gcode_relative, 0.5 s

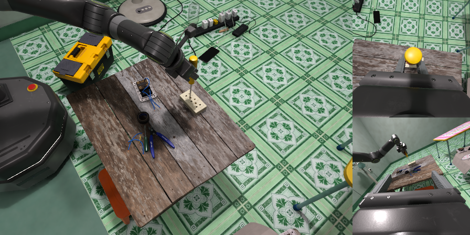R 617 50 558, -9 99 -7, 94 6 -34, 110. L 482 697 516, 0 58 -82, 100 0 0, 27. Camera 880 339 1080, -43 31 -85, 59 81 0

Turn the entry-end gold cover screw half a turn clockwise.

T2 G91 G1 X-1.4 Y1.4 Z-1.1 A0.3 B-0.3 C0.0 S0.0
